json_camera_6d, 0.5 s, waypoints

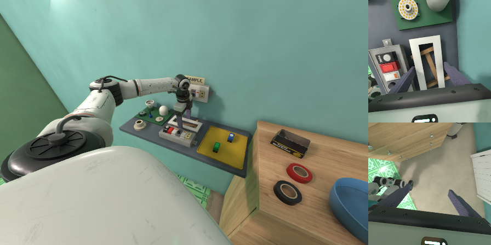R 503 443 -115, 0 79 62, 60 49 -63, 128. L 5 2 742, 6 71 70, 45 -65 62, 95. Base. Head 53 38. Camera 1343, 0 -79 -62
{"right": {"position": [0.503, 0.443, -0.115], "rotation": [0.801, -0.368, 0.472, 0.599, 0.493, -0.631], "gripper": 0.128}, "left": {"position": [0.005, 0.002, 0.742], "rotation": [-0.892, -0.278, 0.357, 0.449, -0.645, 0.618], "gripper": 0.095}, "base": [0.000, 0.000, 0.000], "head": [0.929, 0.662]}

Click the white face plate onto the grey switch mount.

{"right": {"position": [0.503, 0.443, -0.115], "rotation": [0.801, -0.368, 0.472, 0.599, 0.493, -0.631], "gripper": 0.128}, "left": {"position": [0.005, -0.010, 0.732], "rotation": [-0.892, -0.278, 0.356, 0.448, -0.646, 0.618], "gripper": 0.077}, "base": [0.000, 0.000, 0.000], "head": [0.927, 0.663]}
